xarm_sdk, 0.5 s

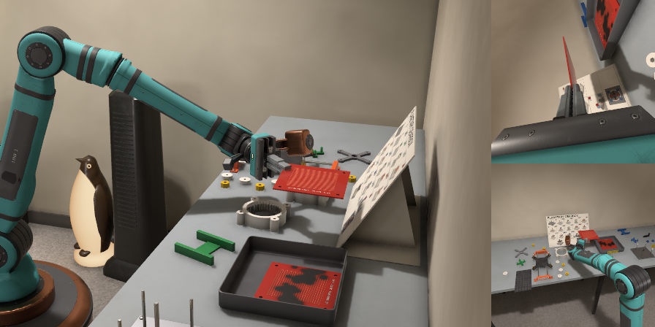R 794 -380 161, 33 -94 -3, -1 3 -100, 3. Base. Camera 358 -1676 687, 23 91 -35, 97 -24 2
arm.set_servo_cartesian([793.7, -379.8, 160.9, -91.7, 0.0, -160.9])
arm.set_gripper_position(22)
base.move(0.0, 0.0, 0.0)

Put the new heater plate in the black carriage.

arm.set_servo_cartesian([825.8, -214.7, 160.6, -91.2, 0.0, -160.9])
arm.set_gripper_position(0)
